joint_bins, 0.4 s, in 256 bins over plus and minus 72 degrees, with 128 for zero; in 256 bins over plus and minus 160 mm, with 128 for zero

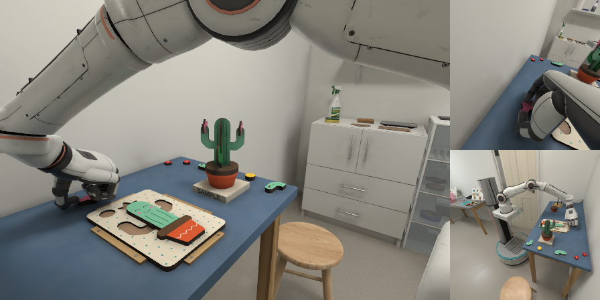R joints -29 67 52 -72 73 119, 842 235 8, 39 5 -92, 24 -97 5, 13, tips 24 41 156, 25 89 157, 9 62 105, -14 57 94, -30 55 85. Torso joints 516. Base. Camera 178 367 319, 70 -66 -28, -68 -73 2

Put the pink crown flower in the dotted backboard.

128 127 128 128 128 128 0 128 131 128 128 126 128 128 127 122 128 128 123 129 129 123 128 128 128 128
